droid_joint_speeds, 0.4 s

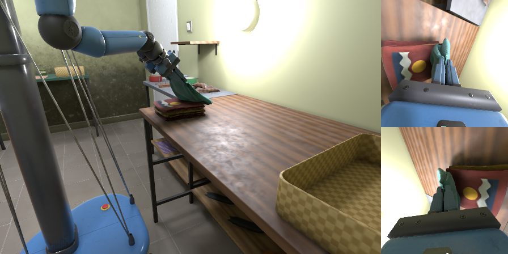R joints -31 -12 104 -25 -56 -51, 473 -74 174, 69 -1 -73, -73 1 -69, 7. L joints -31 -12 104 -25 -56 -52, 473 69 174, 68 0 -73, 73 0 68, 7. Torso joints 842. Base. Camera 43 -942 324, 44 82 -35, 88 -48 -2

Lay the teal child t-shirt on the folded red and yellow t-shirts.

[-0.18, -0.15, -0.14, -0.38, 0.27, 0.48, 0.92, -0.18, -0.16, -0.14, -0.38, 0.30, 0.48, 0.96, 0.000, 0.000, 0.000, 0.000]
